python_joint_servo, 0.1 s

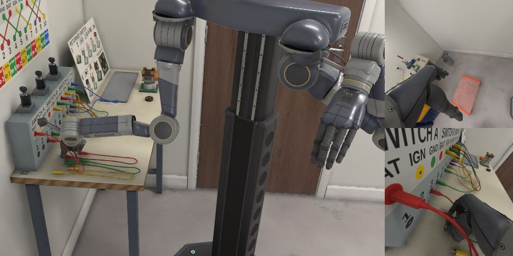R joints -19 25 78 77 -66 -71 112, 301 -533 19, 18 -31 -93, -87 -49 0, 0, tips 17 40 106, 19 50 107, 6 45 63, -10 43 56, -22 42 51. L joints -75 -67 145 130 94 -111 14, 266 367 406, 0 0 -100, -100 0 0, 96, tips 15 12 123, 21 -106 124, 4 -106 125, -13 -107 122, -28 -104 102. Torso joints 701. Base. Camera 1074 550 885, -72 -48 -50, -58 81 5
right.servo_j([-0.334, 0.432, 1.367, 1.338, -1.149, -1.248, 1.961])
right.gripper.move(0.000)
right.move_thumb(0.017, 0.040, 0.106)
right.move_index(0.019, 0.050, 0.107)
right.move_middle(0.006, 0.045, 0.063)
right.move_ring(-0.010, 0.043, 0.056)
right.move_little(-0.022, 0.042, 0.051)
left.servo_j([-1.315, -1.162, 2.537, 2.270, 1.648, -1.941, 0.238])
left.gripper.move(0.096)
left.move_thumb(0.015, 0.012, 0.123)
left.move_index(0.021, -0.106, 0.124)
left.move_middle(0.004, -0.106, 0.125)
left.move_ring(-0.013, -0.107, 0.122)
left.move_little(-0.028, -0.104, 0.102)
torso.move(0.701)
base.move(0.000, 0.000, 0.000)

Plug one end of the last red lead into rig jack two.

right.servo_j([-0.388, 0.402, 1.407, 1.348, -1.125, -1.227, 1.957])
right.move_thumb(0.018, 0.041, 0.105)
right.move_index(0.019, 0.051, 0.105)
right.move_middle(0.006, 0.043, 0.066)
right.move_ring(-0.010, 0.042, 0.058)
right.move_little(-0.021, 0.040, 0.054)
